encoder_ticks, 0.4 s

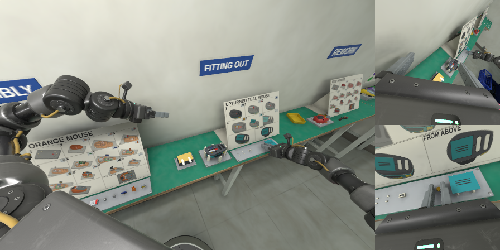R joints 61 33 -78 54 -22 10 -118, 766 -251 26, 63 53 -56, 64 -76 0, 16. L joints 72 76 -51 141 -59 -22 -44, 503 309 321, 77 -37 -52, -31 -93 21, 110. Torso joints 720. Base. Camera 129 29 643, 70 26 -66, 35 -94 0
2743,2423,1164,2658,1795,2161,706,16,2862,2909,1466,3654,1379,1798,1552,110,720,0,0,2048

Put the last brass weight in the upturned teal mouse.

2744,2423,1164,2654,1795,2163,705,0,2862,2909,1466,3654,1379,1798,1552,110,720,0,0,2048
